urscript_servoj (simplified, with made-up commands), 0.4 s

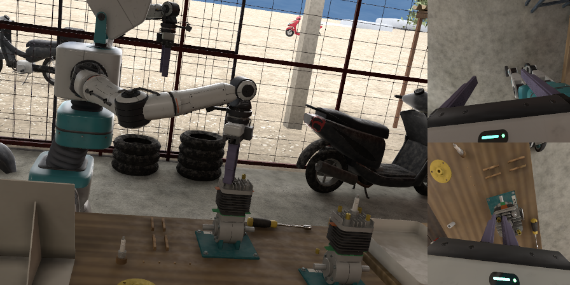R joints 79 67 -63 80 -97 106 35, 476 -483 224, 0 0 -100, 41 91 0, 17. L joints -8 127 39 111 -45 99 -139, 324 299 416, 0 0 -100, 0 -100 0, 128. Torso joints 395. Base. Camera 152 -1718 638, 20 95 -24, 98 -17 14
right: servoj([1.3769, 1.1645, -1.0912, 1.3918, -1.7017, 1.8507, 0.6175])
right: rq_move(220)
left: servoj([-0.1341, 2.2221, 0.6884, 1.9368, -0.7786, 1.7271, -2.4305])
left: rq_move(0)
set_torso([0.395])
set_base([0.000, 0.000, 0.0000])

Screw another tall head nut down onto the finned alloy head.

right: servoj([1.4191, 1.1679, -1.1471, 1.3882, -1.6829, 1.8398, -0.2429])
left: servoj([-0.1337, 2.2247, 0.6899, 1.9321, -0.7762, 1.7303, -2.4321])
set_torso([0.394])
